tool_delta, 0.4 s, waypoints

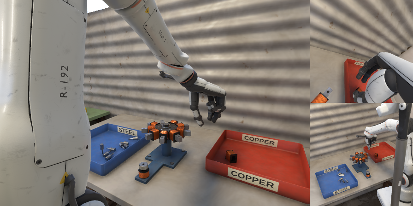R 203 239 660, 14 99 5, 89 -15 43, 36, tips 21 38 176, 34 95 178, 9 95 178, -14 57 94, -31 55 85. Base. Camera 414, -1 24 97, 100 3 0

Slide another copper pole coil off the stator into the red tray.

R620389471501507458499t500500500r500500500l500500500 B500500500
